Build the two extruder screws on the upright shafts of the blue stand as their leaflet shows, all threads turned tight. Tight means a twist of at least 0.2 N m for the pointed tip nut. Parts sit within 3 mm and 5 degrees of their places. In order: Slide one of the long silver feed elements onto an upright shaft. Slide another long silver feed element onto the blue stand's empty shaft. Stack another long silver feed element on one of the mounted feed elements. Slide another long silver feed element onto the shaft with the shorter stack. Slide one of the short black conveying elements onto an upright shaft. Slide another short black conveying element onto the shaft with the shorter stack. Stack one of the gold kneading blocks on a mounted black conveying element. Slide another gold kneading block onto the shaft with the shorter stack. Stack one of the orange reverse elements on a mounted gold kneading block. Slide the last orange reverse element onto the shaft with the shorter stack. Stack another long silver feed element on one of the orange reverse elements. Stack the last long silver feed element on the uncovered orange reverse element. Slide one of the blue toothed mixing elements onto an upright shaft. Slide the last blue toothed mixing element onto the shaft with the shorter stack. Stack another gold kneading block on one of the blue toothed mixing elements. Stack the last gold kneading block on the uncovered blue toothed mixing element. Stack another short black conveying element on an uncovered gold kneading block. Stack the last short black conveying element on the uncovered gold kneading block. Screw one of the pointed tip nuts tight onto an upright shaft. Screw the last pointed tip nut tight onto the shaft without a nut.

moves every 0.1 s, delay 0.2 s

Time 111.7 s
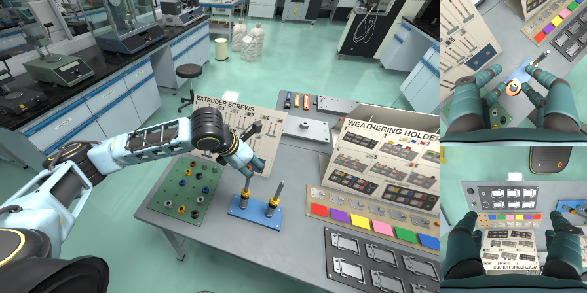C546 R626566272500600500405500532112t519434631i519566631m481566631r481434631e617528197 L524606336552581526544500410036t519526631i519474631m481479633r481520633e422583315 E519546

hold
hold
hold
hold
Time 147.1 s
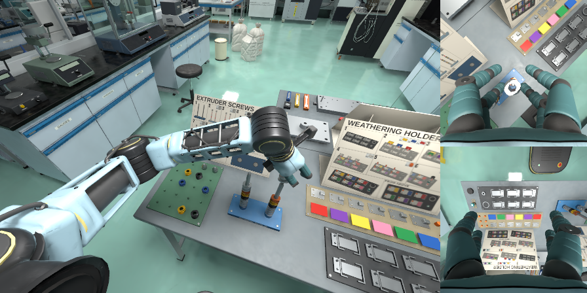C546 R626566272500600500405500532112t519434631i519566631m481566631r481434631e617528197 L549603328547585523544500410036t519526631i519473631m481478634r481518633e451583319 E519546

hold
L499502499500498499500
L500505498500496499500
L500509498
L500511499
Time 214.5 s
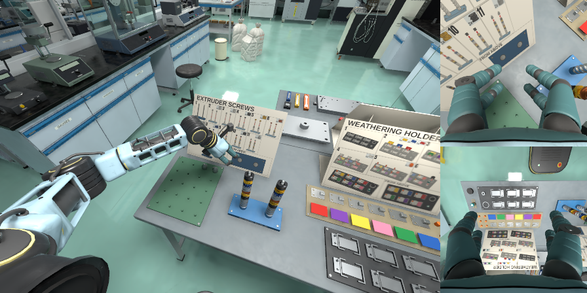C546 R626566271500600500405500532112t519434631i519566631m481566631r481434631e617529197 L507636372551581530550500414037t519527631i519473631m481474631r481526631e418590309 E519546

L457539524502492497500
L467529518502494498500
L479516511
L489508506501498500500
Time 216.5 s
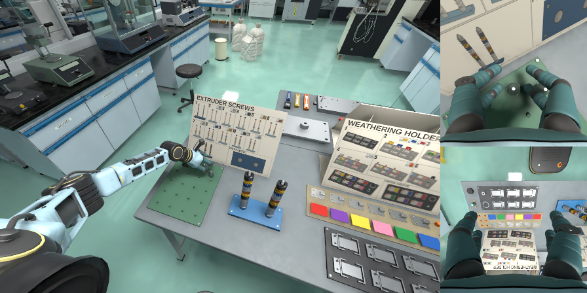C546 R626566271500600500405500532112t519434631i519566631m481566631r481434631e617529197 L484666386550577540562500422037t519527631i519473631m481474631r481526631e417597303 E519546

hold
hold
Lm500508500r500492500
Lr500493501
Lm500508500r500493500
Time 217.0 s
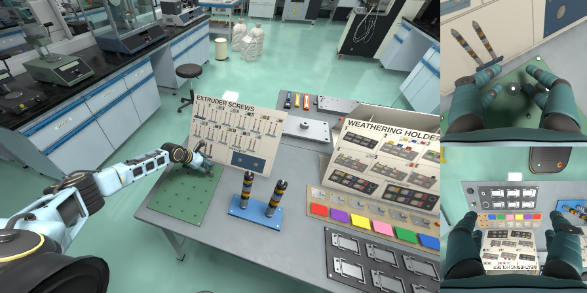C546 R626566271500600500405500532112t519434631i519566631m481566631r481434631e617529197 L484667386550577540562500422037t519527631i519473631m481474631r481526631e418597304 E519546

Lm500506500r500494500
Lm500508500r500494500
Lr500492499
Lm500509499r500491499
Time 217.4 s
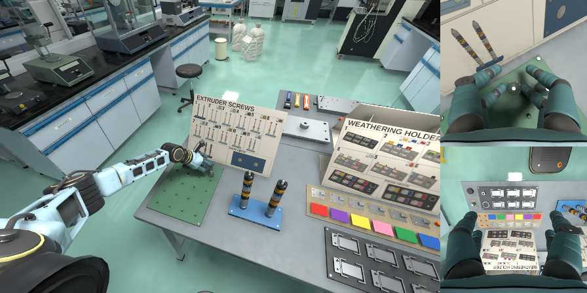C546 R626566271500600500405500532112t519434631i519566631m481566631r481434631e617529197 L484667386550577540562500422037t519527631i519473631m481480631r481520631e418597304 E519546

Lm500512497r500489497
Lm500514495r500487496
hold
Lr500486495
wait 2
L500494499
L500486499
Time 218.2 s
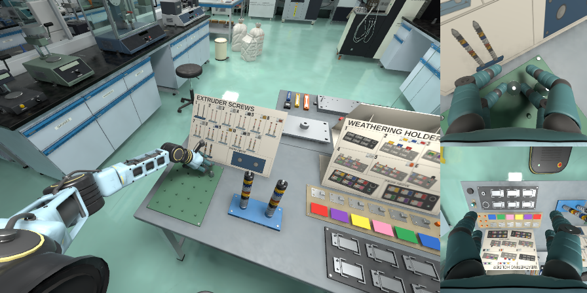C546 R626566272500600500405500532112t519434631i519566631m481566631r481434631e617529197 L484667386550577540562500422037t519527631i519473631m481482632r481519632e418597304 E519546

L502473497
L505462492500499499500
L512453483500497500500
L520449474500495500500
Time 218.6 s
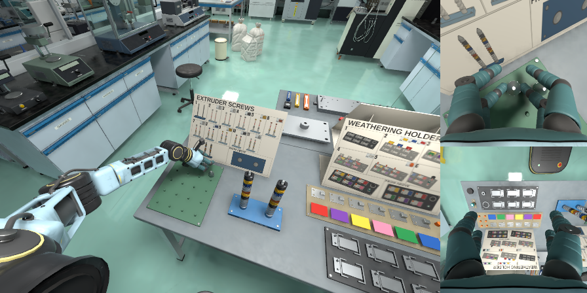C546 R626566271500600500405500532112t519434631i519566631m481566631r481434631e617529197 L485663385550577540562500422037t519527631i519473631m481482632r481518632e416595304 E519546

L527449467500495500500
L530451464500495500500
L531453463500495499500
L531453462500494499500
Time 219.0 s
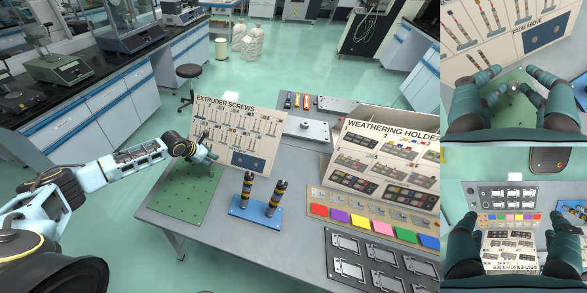C546 R626566271500600500405500532112t519434631i519566631m481566631r481434631e617529197 L491645378548577543566500425037t519527631i519473631m481482632r481518632e409591303 E519546

L531453461500494499500e509498508
L531453461500494500500
L531453461499495500500
L532454461499495500500
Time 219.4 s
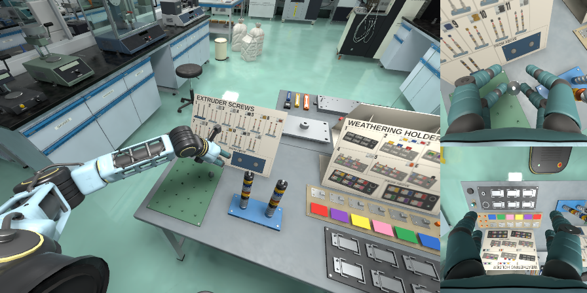C546 R626566272500600500405500532112t519434631i519566631m481566631r481434631e617528197 L502628364545576546572500430037t519527631i519473631m481482632r481518632e410590303 E519546

L533457459499495500500
L533463457500495500500
L530475460500495500500
L525487466500496500500e535504509
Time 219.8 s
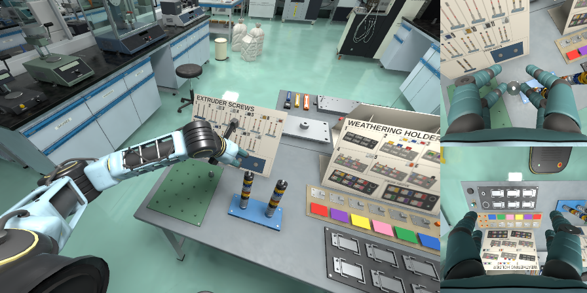C546 R626566272500600500405500532112t519434631i519566631m481566631r481434631e617529198 L514612350541577549576500435037t519527631i519473631m481482632r481518632e419591309 E519546

L517495477
L509498487
L503499494
hold
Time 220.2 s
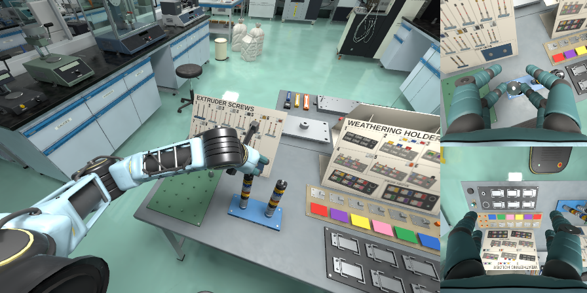C546 R626566272500600500405500532112t519434631i519566631m481566631r481434631e617529198 L523606338539577551580500439037t519527631i519473631m481482632r481518632e431593312 E519546

hold
hold
hold
hold
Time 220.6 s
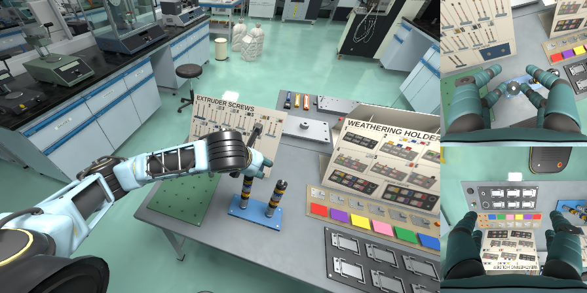C546 R626566272500600500405500532112t519434631i519566631m481566631r481434631e617529197 L525606337539577551580500439037t519527631i519473631m481482632r481518632e433593313 E519546

L498500499
hold
L497500499
hold
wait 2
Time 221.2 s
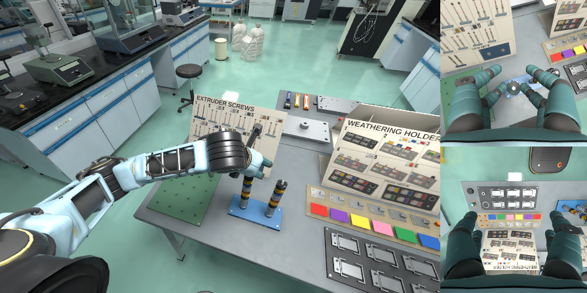C546 R626566272500600500405500532112t519434631i519566631m481566631r481434631e617529197 L524606337539577551579500439037t519527631i519473631m481482632r481518632e433593312 E519546

L499502501
L500505502
L500506502
L499506500
L499505499
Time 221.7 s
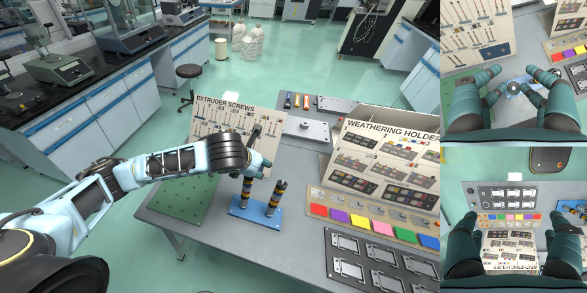C546 R626566272500600500405500532112t519434631i519566631m481566631r481434631e617529198 L524607337539577551580500439037t519527631i519473631m481482632r481518632e432594312 E519546

L498505499
L498504499
L498503499
hold
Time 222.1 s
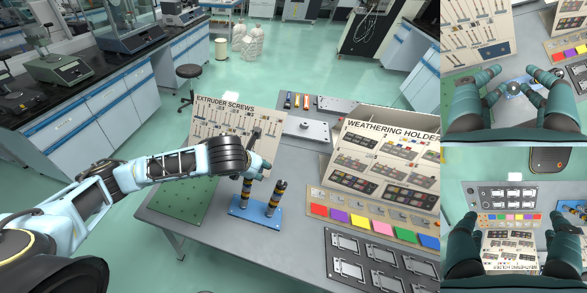C546 R626566272500600500405500532112t519434631i519566631m481566631r481434631e617529198 L524609337539577551579500439037t519527631i519473631m481482632r481519632e432594312 E519546

hold
L500502500494514505500
L502502501489529511500
L503503500487546517500
L504502498489557519500
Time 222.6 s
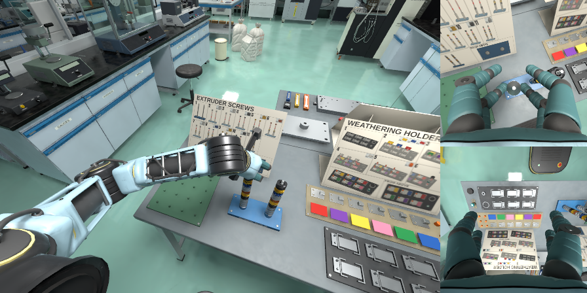C546 R626566272500600500405500532112t519434631i519566631m481566631r481434631e617529198 L525610337540578548577501436037t519527631i519473631m481482632r481519632e431594312 E519546

L504502495492564520500m500504498r500494498
L503502493496566521500m500506497r500491496
L501502491501567521500m500507497r500489496
L499501490505566521500m500510496r500487495
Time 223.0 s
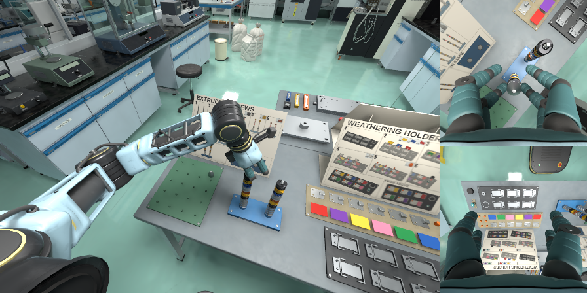C546 R626566272500600500405500532112t519434631i519566631m481566631r481434631e617529198 L526611336537592510522501402037t519527631i519473631m481482632r481519632e435587317 E519546

L497501490510566519500m500512496r500487496e531473510
L495501491513566516500e520469509
L491500493511567509500e507474507
L489499495506568504500e496484504
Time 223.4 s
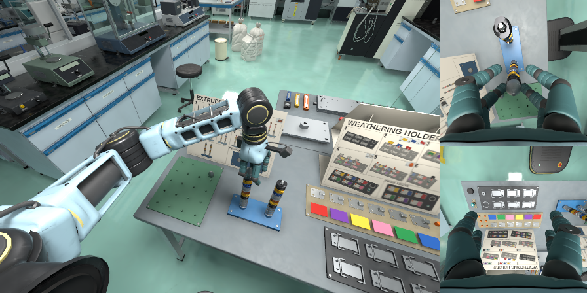C546 R626566271500600500405500532112t519434631i519566631m481566631r481434631e617529197 L526612332511599493441501419037t519527631i519473631m481482631r481519632e447578321 E519546

L487499497502569501500e491490503
L487499500500570500500
L488498503500570500500
L489498505500569500500
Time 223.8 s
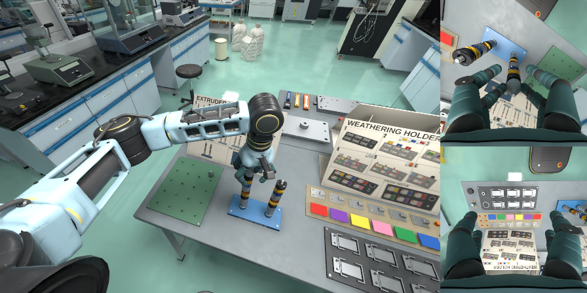C546 R626566272500600500405500532112t519434631i519566631m481566631r481434631e617529198 L523613330500600500400500492037t519527631i519473631m481482631r481519632e447571324 E519546

L490499507500569500500
L492499508500569500500
L494499510500570500500e496492501
L496499510500570499500e497492501
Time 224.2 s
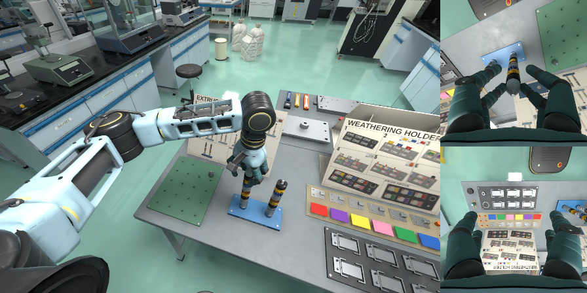C546 R626566272500600500405500532112t519434631i519566631m481566631r481434631e617528198 L519613332500600500431500573037t519527631i519473631m481481632r481518632e444569324 E519546

L499498510501569499500e500493501
L501498510501569499500e502494501
L504498509501569500500e506494501
L505499508501568500500e508494501
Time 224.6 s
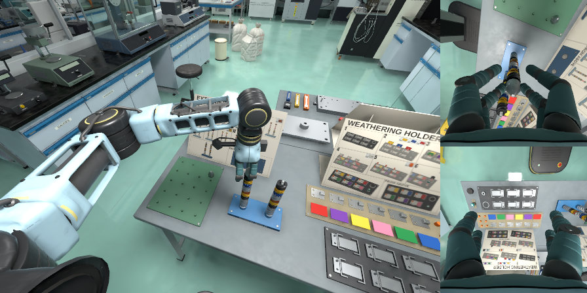C546 R626566272500600500405500532112t519434631i519566631m481566631r481434631e617529197 L518613336500600499513501599037t519527631i519473631m481481632r481518632e443566324 E519546

L506498506501560499500
L505498504500547499500
L502498502500529499500
L500499500
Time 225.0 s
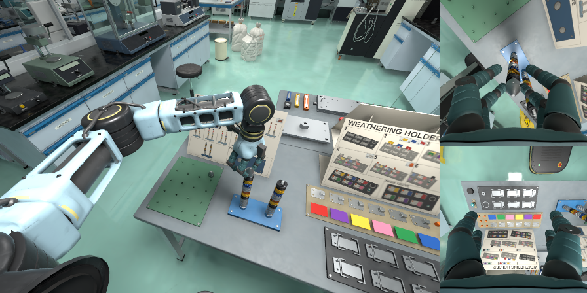C546 R626566271500600500405500532112t519434631i519566631m481566631r481434631e617529197 L520613339499600500583501556037t519527631i519473631m481481632r481518632e445564325 E519546

hold
hold
hold
L498499499500498500500m500502500r500499500
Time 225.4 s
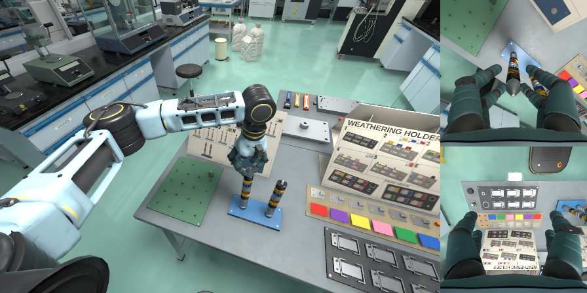C546 R626566271500600500405500532112t519434631i519566631m481566631r481434631e617529197 L521613339500600500594500533037t519527631i519473631m481481632r481518632e446564325 E519546

L498499499500494500500m500499500r500499500
L496499498500483500500t500502500i500498500m500498500r500502500
L494499497500470500500t500505500i500495500m500496499r500504499
L492499495500454500500t500505500i500495500m500489499r500512499
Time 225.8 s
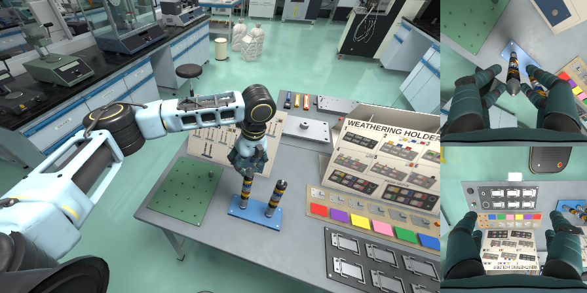C546 R626566271500600500405500532112t519434631i519566631m481566631r481434631e617529197 L521613339500600500592500538037t519527631i519473631m481480632r481519632e446564325 E519546

L492499492500441500500t500501500i500498500e495501500
L493500490500434500500
L495500489500431500500t500499500m500498500
L497500489499430500500r500501500
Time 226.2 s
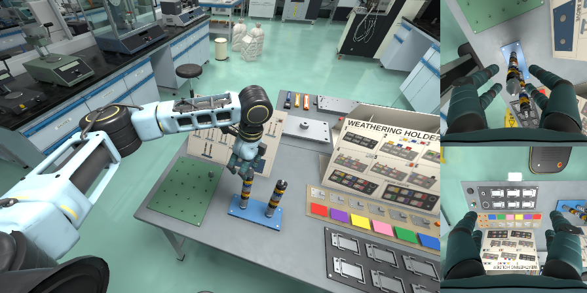C546 R626566271500600500405500532112t519434631i519566631m481566631r481434631e617529197 L519613337500600500554500584045t519531631i519469631m481470631r481529631e444565324 E519546

L499500488499430500500
L502499489499431500500
L504499490500431500500e505505499
L506500491500430500500e507505499
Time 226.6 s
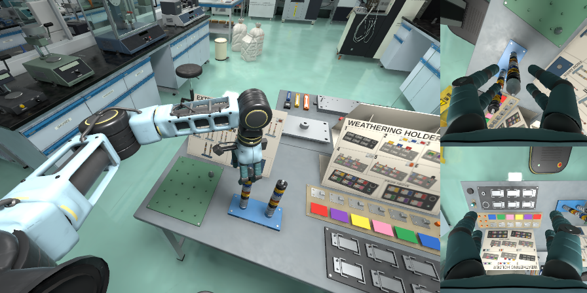C546 R626566271500600500405500532112t519434631i519566631m481566631r481434631e617529197 L518613333500600500469500595044t519530631i519470631m481470631r481531631e443567324 E519546

L507500493500430500500e509505499
L509500495500430500500e511505499
L510499497500431500500e512505499
L510499500500431499500e512504499
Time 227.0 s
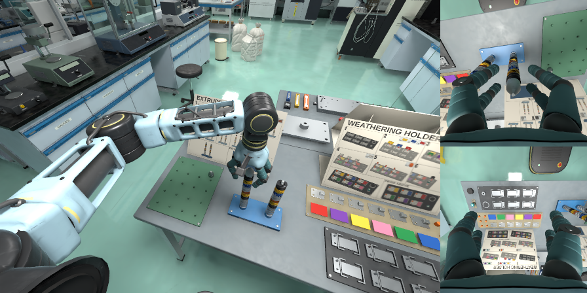C546 R626566271500600500405500532112t519434631i519566631m481566631r481434631e617529197 L521613331500600500407500536044t519530631i519470631m481470631r481531631e445569324 E519546

L509499502500431499500
L508500504500430499500
L506500506500430500500
L505500508500430500500
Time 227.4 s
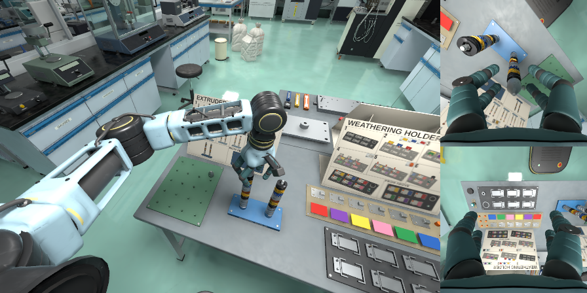C546 R626566271500600500405500532112t519434631i519566631m481566631r481434631e617529197 L525612331500600500413500451044t519530631i519470631m481470631r481531631e450571323 E519546

L503500509500431500500e505497500
L501499510501431500500e502493501
L498499510501431500500e500495501
L496499510501430500500
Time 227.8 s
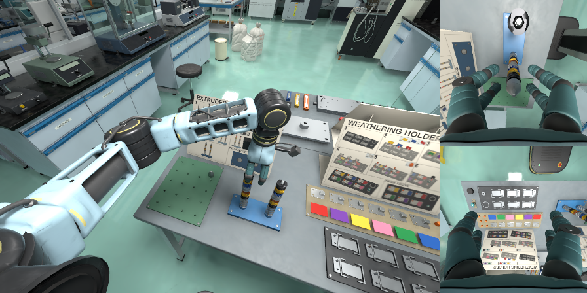C546 R626566271500600500405500532112t519434631i519566631m481566631r481434631e617529197 L527613334499600499483499401044t519530631i519470631m481470631r481531631e453573323 E519546

L494499509501430499500
L492500507501431500500
L490500506500432500500
L490500504500440500500
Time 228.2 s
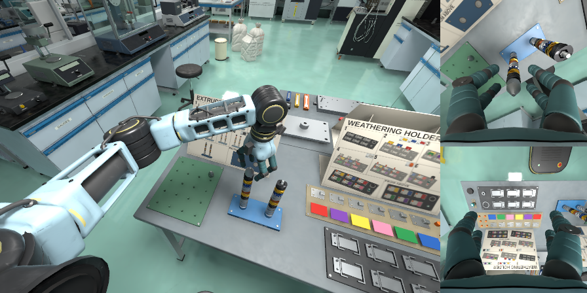C546 R626566271500600500405500532112t519434631i519566631m481566631r481434631e617529197 L526613338500600500566500425044t519530631i519470631m481470631r481531631e453572323 E519546

L491499502500452500500e495505499
L494500500500471500500
L497499500500486500500
hold
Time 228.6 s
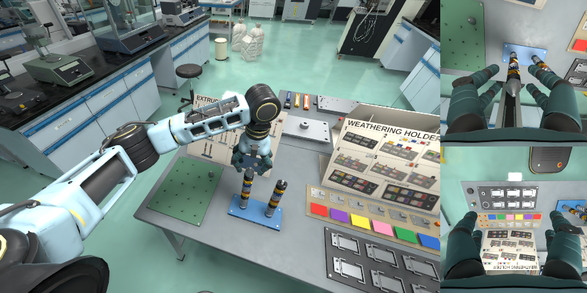C546 R626566271500600500405500532112t519434631i519566631m481566631r481434631e617529197 L523613340500600500599500487044t519530631i519470631m481470631r481531631e451576322 E519546

hold
hold
L498500499m500508500r500492500
Lr500491500
Lm500509500r500491500
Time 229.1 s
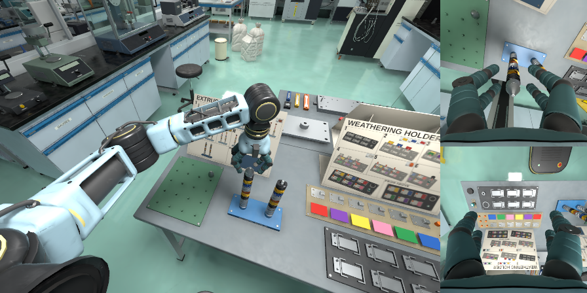C546 R626566271500600500405500532112t519434631i519566631m481566631r481434631e617529197 L523613340500600500600500494044t519530631i519470631m481470631r481531631e451576322 E519546

Lm500509500r500491500
Lm500508500r500492500
L499499499
Lm500508499r500491498
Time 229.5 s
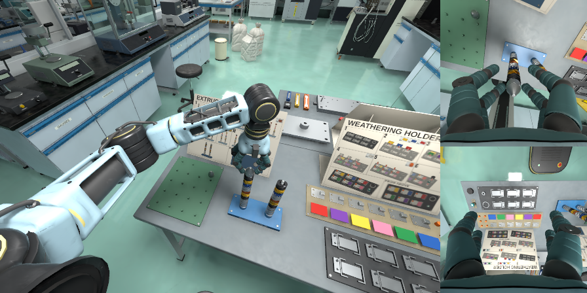C546 R626566271500600500405500532112t519434631i519566631m481566631r481434631e617529197 L523613340500600500600500494044t519530631i519470631m481479631r481521631e451576322 E519546

Lm500511497r500488497
Lm500513496r500487496
Lm500514495r500487495
Lr500487495
hold
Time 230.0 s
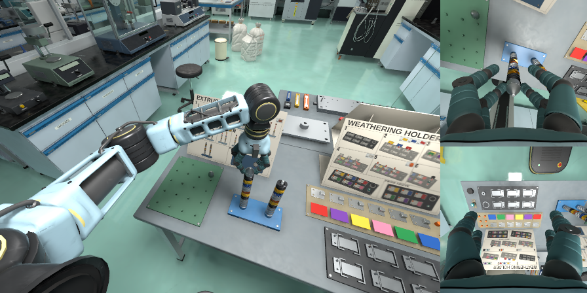C546 R626566271500600500405500532112t519434631i519566631m481566631r481434631e617529197 L523613340500600500600500493044t519530631i519470631m481481632r481519632e451576322 E519546

hold
L501499499501514500500
L503499498501529500500
L505499496500547500500
L507500494500559500500
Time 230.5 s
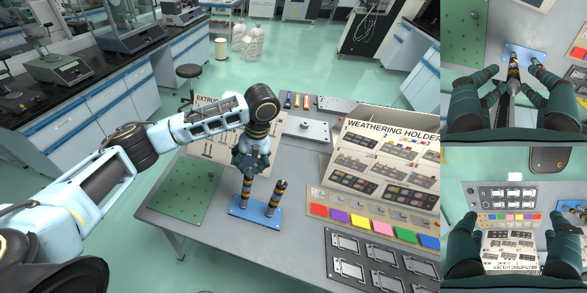C546 R626566271500600500405500532112t519434631i519566631m481566631r481434631e617529197 L523613340500600500599500489044t519530631i519470631m481482632r481518632e451576322 E519546

L507500492500567500500e504490502
L505499491500569499500
L503499490500570499500
L501499489500570500500
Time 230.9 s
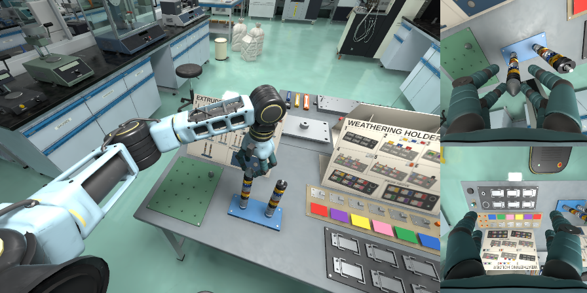C546 R626566271500600500405500532112t519434631i519566631m481566631r481434631e617529197 L526613338499600500570501428044t519530631i519470631m481482632r481518632e453573322 E519546

L499499488500570500500
L496500489499569500500
L494499490499569500500e494493502
L492499491499569500500e492493502
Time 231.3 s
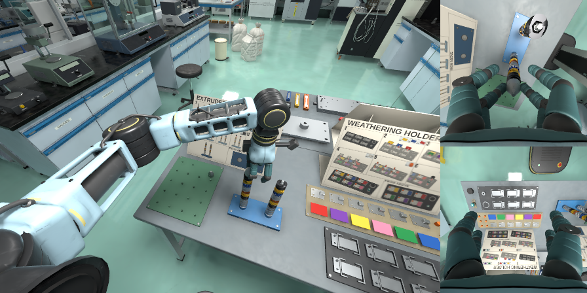C546 R626566271500600500405500532112t519434631i519566631m481566631r481434631e617529197 L527613334500600501488501401044t519530631i519470631m481482632r481518632e452571323 E519546

L490499492500570500500e491493502
L489500494500570500500e490493502
L488500497500569500500e491493502
L488499499500569500500
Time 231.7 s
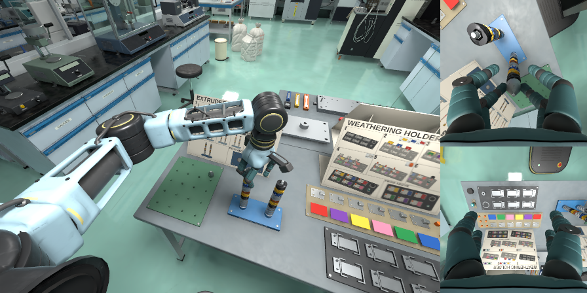C546 R626566272500600500405500532112t519434631i519566631m481566631r481434631e617529197 L525613331500600500416500446044t519530631i519470631m481482632r481518632e449569324 E519546

L488499502500569501500
L488499504500570501500
L490499506500570500500
L491500508500570500500
